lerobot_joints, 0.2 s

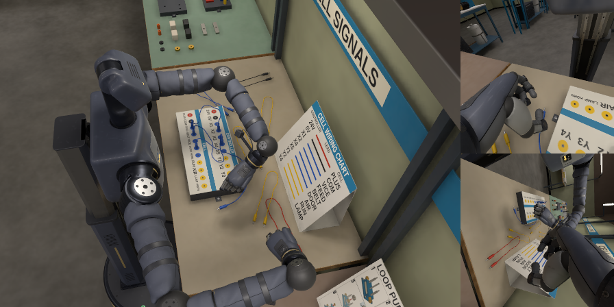R joints 67 83 -57 89 -44 89 57, 458 -401 291, 47 31 -83, -51 86 3, 13, tips 17 27 106, 17 66 108, 6 44 74, -10 40 66, -21 39 60. L joints 85 7 -102 81 -46 79 118, 351 -50 141, -33 27 -91, 70 71 -4, 14, tips 18 -27 106, 17 -67 108, 7 -44 74, -10 -41 66, -21 -39 59. Torso joints 753. Base. Camera 185 -860 1385, 13 60 -79, 98 -21 1
{"right_j1.pos": 67.3, "right_j2.pos": 83.4, "right_j3.pos": -56.9, "right_j4.pos": 89.4, "right_j5.pos": -43.7, "right_j6.pos": 89.1, "right_j7.pos": 57.2, "right_grip.pos": 13, "right_thumb_x.pos": 16.9, "right_thumb_y.pos": 27.5, "right_thumb_z.pos": 106.2, "right_index_x.pos": 17.4, "right_index_y.pos": 66.4, "right_index_z.pos": 108.1, "right_middle_x.pos": 6.4, "right_middle_y.pos": 43.6, "right_middle_z.pos": 74.4, "right_ring_x.pos": -10.3, "right_ring_y.pos": 40.0, "right_ring_z.pos": 66.4, "right_little_x.pos": -21.3, "right_little_y.pos": 38.7, "right_little_z.pos": 60.0, "left_j1.pos": 85.2, "left_j2.pos": 7.4, "left_j3.pos": -102.3, "left_j4.pos": 81.2, "left_j5.pos": -46.1, "left_j6.pos": 79.1, "left_j7.pos": 117.6, "left_grip.pos": 14, "left_thumb_x.pos": 17.5, "left_thumb_y.pos": -26.8, "left_thumb_z.pos": 106.5, "left_index_x.pos": 17.3, "left_index_y.pos": -66.9, "left_index_z.pos": 107.8, "left_middle_x.pos": 6.6, "left_middle_y.pos": -43.9, "left_middle_z.pos": 74.2, "left_ring_x.pos": -9.8, "left_ring_y.pos": -40.7, "left_ring_z.pos": 66.0, "left_little_x.pos": -20.9, "left_little_y.pos": -39.5, "left_little_z.pos": 59.5, "t1.pos": 752.9, "forward.pos": 0.0, "left.pos": 0.0, "turn_left.pos": 0.0}

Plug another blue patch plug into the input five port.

{"right_j1.pos": 67.3, "right_j2.pos": 83.5, "right_j3.pos": -56.9, "right_j4.pos": 89.4, "right_j5.pos": -43.7, "right_j6.pos": 89.1, "right_j7.pos": 57.2, "right_grip.pos": 13, "right_thumb_x.pos": 16.8, "right_thumb_y.pos": 27.3, "right_thumb_z.pos": 106.0, "right_index_x.pos": 17.3, "right_index_y.pos": 66.2, "right_index_z.pos": 108.1, "right_middle_x.pos": 5.7, "right_middle_y.pos": 43.7, "right_middle_z.pos": 74.2, "right_ring_x.pos": -10.3, "right_ring_y.pos": 39.9, "right_ring_z.pos": 66.4, "right_little_x.pos": -21.0, "right_little_y.pos": 38.7, "right_little_z.pos": 60.0, "left_j1.pos": 83.8, "left_j2.pos": 6.8, "left_j3.pos": -104.8, "left_j4.pos": 80.6, "left_j5.pos": -47.7, "left_j6.pos": 78.2, "left_j7.pos": 118.7, "left_grip.pos": 14, "left_thumb_x.pos": 17.9, "left_thumb_y.pos": -26.4, "left_thumb_z.pos": 106.8, "left_index_x.pos": 17.0, "left_index_y.pos": -66.7, "left_index_z.pos": 107.8, "left_middle_x.pos": 6.6, "left_middle_y.pos": -43.2, "left_middle_z.pos": 73.6, "left_ring_x.pos": -9.9, "left_ring_y.pos": -41.0, "left_ring_z.pos": 66.1, "left_little_x.pos": -21.1, "left_little_y.pos": -39.5, "left_little_z.pos": 59.3, "t1.pos": 753.0, "forward.pos": 0.0, "left.pos": 0.0, "turn_left.pos": 0.0}
